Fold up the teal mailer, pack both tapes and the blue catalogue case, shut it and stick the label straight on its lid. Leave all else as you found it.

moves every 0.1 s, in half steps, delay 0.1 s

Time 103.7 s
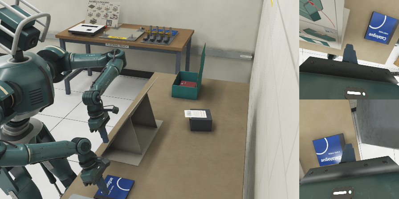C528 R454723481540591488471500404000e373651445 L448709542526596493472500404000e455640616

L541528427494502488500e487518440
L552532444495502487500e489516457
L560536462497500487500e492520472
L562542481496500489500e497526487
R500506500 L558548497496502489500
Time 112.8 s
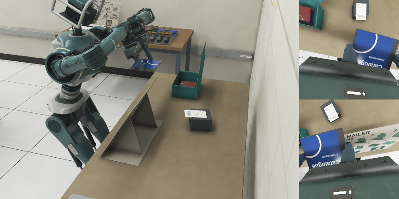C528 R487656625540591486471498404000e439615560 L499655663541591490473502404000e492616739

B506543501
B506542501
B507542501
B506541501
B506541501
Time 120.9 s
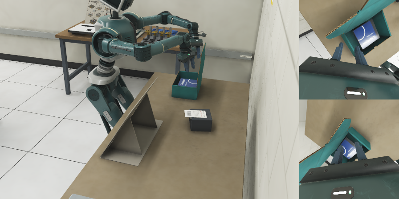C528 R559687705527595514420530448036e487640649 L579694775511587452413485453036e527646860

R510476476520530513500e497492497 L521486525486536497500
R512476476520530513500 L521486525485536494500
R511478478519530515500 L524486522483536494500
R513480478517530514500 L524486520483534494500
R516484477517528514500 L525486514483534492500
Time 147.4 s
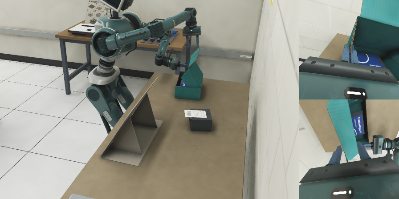C528 R568665740516599497404516524050e505622690 L568706767597510476476501403002e528674849

R567512478499496496500
R563522477499496496500
R551540483499498496500
R533550491499498496500
R504534499499498496500
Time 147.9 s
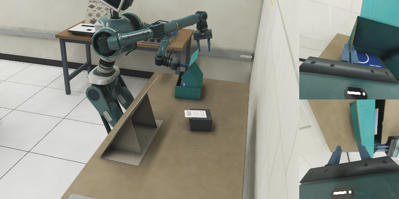C528 R584670735518598496404519521050e508628702 L568706767597510476476501403002e528674849

R476506505
R455482508
R444476512
R433484515
R426494518
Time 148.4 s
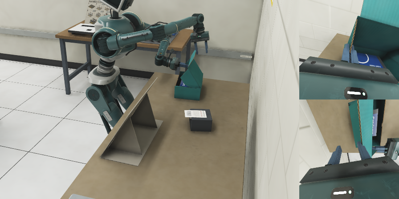C528 R578671736521598496404521520049e507627693 L568706766597509476476501403002e528675849

R427508516501500506500
R433522515502500511500e490496471
R444536512502500511500
R455540508
R472528504
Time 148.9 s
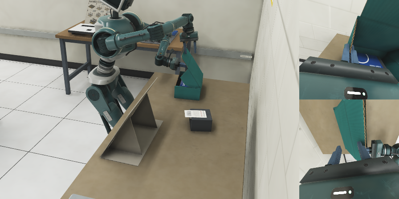C528 R561674740516599496403516520050e504624683 L568706766597509476476501403002e528675849

hold
hold
hold
hold
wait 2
R500498502
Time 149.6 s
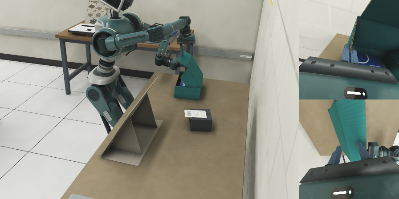C528 R558678740515599497403515520050e504626681 L568706766597509476476501403002e528675849

hold
hold
hold
R496522501500502500505
R494544501
R500554498
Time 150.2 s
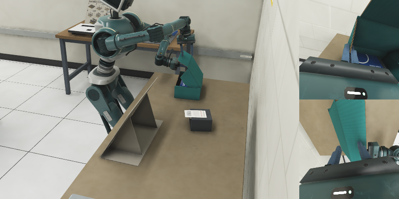C528 R557679740515599497403515521054e504626681 L568706767597509476476501403002e528675849

R512548494
R520542494
R522534495500500498488
R515526495
R511520498498502498484
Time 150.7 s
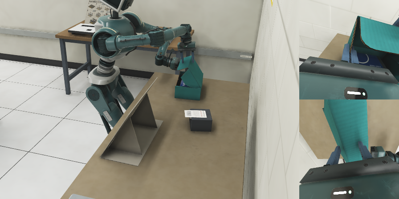C528 R559690740514599497403515521055e506632681 L569706767597510476476501403002e528675849

R511516498
R509520498500500500500
R507516497
hold
hold
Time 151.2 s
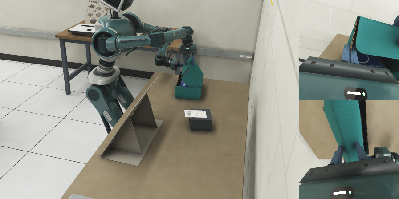C528 R562693739515599497404516521040e506634682 L569706767597509477476501403002e528675849

hold
R500506500
L498496500498502500512
hold
hold
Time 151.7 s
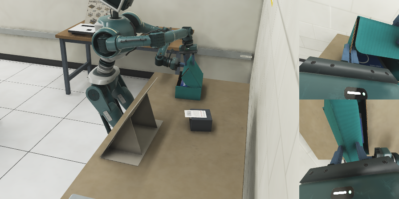C528 R562693739515599497404516521040e507634682 L569706767597509477476501403004e528675849

hold
L497502497
L490502500
L474500504
L446496512e492508506
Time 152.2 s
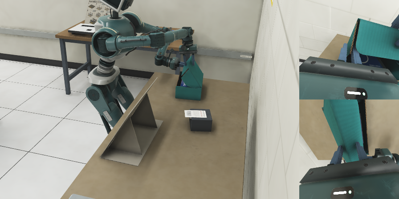C528 R562694739515599497403515521041e506634682 L568705767597508476476500403014e528675849

L434498518501498506486e492508508
L453512518506496520500e494502509
L479520512509496531500e498494510
L490524510508496537500e502486509
L492524508508496537500
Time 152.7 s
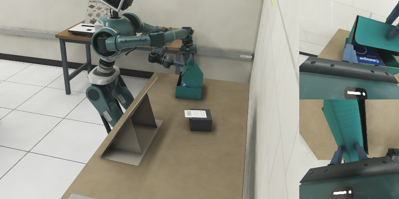C528 R562694739515599497403515521040e507634682 L556706770595520478477500403000e526675851

L496526507508496537500
L501526506507498530500
L501528504504498517500
L500530500
L500528500
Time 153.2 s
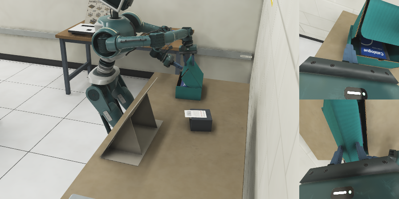C528 R562694739515599497403515521040e507634682 L555713772587546482480500402000e526673853

R500504502 L500520500
R495512503499498496500
R491522504499498494500
R487528505499498487500
R485532505496500483496
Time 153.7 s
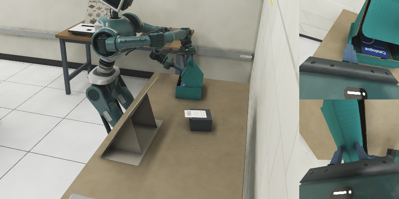C528 R560696739517598496404518520040e506635681 L555715772587545482480500402000e526675852

R485530505495500478500
R487526505497500479500
R489522504498500483500
R493516503
hold
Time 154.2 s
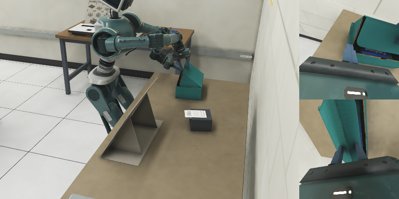C528 R556702740533594493408534519037e505635678 L555715771587545482480500402000e526675852

R502504500500500500500
hold
hold
R502502500 L502502500500500500500
hold
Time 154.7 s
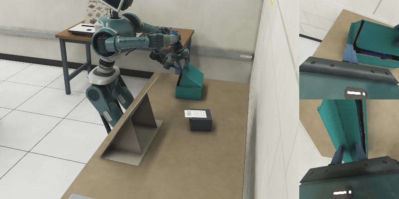C528 R555703741535593493408535519037e505635678 L555715771587545482480500402000e526675852

hold
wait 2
R504504499 L502508498501500504500
R507508497500500498500 L503512497503500507500
R504514499499500496500
R500518498497500493500
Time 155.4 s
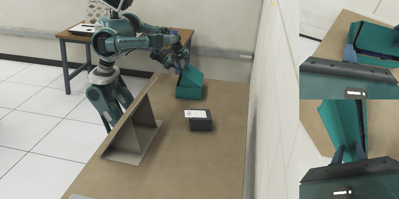C528 R555703741535593493409536519037e505635678 L556715771587546482480500402000e526675852

R498520500498500491500
R496522499498500489500
R494522501498500491500
R491522502497500493517 L499510506
R479522503499500496500 L492496519
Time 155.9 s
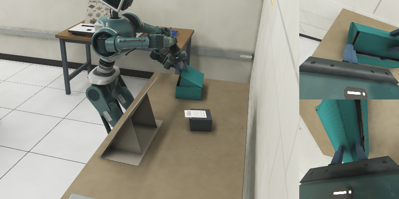C528 R554707741543590492412543518037e505636678 L556715771587546482480500402000e526675852

R468526505500500498519 L486476534
R468532507 L487448546
R476536505 L489438549
R487526503 L494458534
L499484512
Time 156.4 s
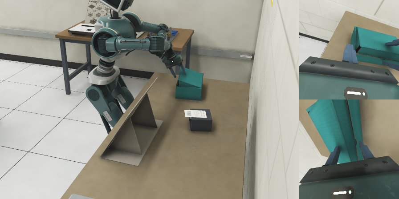C528 R548714742545589491413545518060e506639678 L553707779586548482480500402000e522669861

hold
hold
R498520502
R496540501
R498546500
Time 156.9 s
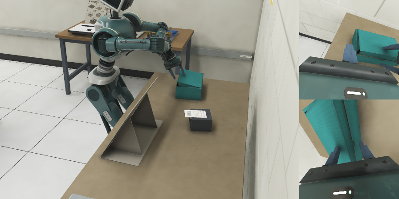C528 R547717742544589491413545518060e506641678 L553705781586547482480500402000e521668863

R500538500
R500524500
R498518500500500502500
hold
hold
